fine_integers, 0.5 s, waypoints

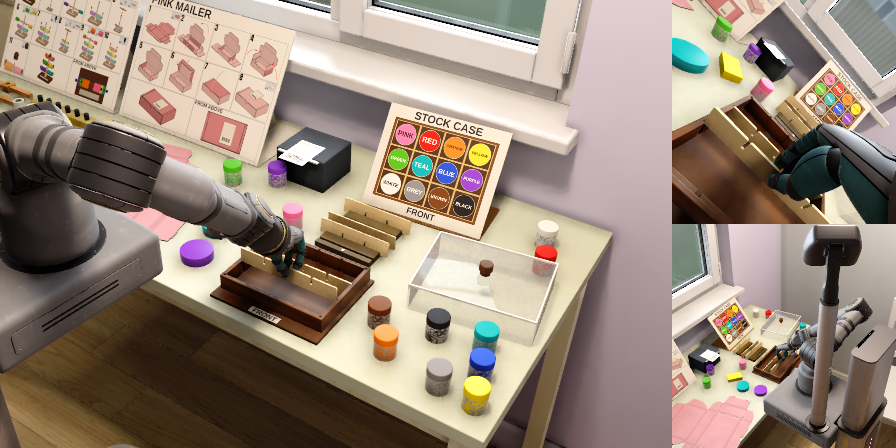R 365 -181 57, 7 2 -100, 99 10 7, 0, tips 12 33 104, 18 44 105, 3 44 105. Base. Camera -404 -874 894, 64 50 -58, 62 -78 2
36529,-18079,5687,20779,22983,984,0,1223,3306,10407,1805,4368,10506,331,4441,10499,0,0,0

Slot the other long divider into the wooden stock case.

36558,-18042,4605,20783,22986,979,0,1518,5966,9053,1622,2658,9660,431,3541,10099,6,0,-4
